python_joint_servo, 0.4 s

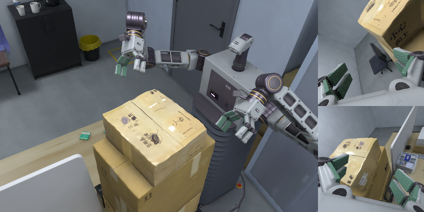R joints 96 20 -35 78 -101 94 47, 640 -45 788, 49 63 -60, 30 -77 -56, 112. L joints 150 80 -96 124 -96 94 15, 467 375 730, 82 15 -56, -17 -86 -48, 112. Torso joints 409. Camera 1049 777 1468, -41 -60 -68, -84 54 3
right.servo_j([1.682, 0.352, -0.614, 1.359, -1.769, 1.635, 0.821])
right.gripper.move(0.112)
left.servo_j([2.625, 1.390, -1.675, 2.170, -1.682, 1.647, 0.265])
left.gripper.move(0.112)
torso.move(0.409)

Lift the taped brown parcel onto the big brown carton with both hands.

finish()
